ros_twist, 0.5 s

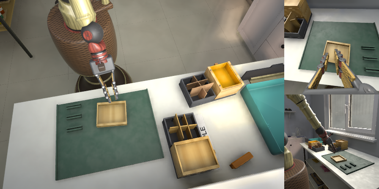R 538 -78 113, 56 -14 -82, -26 -97 -1, 20. Camera 939 -174 853, -40 25 -88, 55 84 -1

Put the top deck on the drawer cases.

twist: {linear: {x: -0.033, y: -0.134, z: -0.035}, angular: {x: 0.01, y: 0.01, z: -0.39}}
gripper: {position: 0.020}
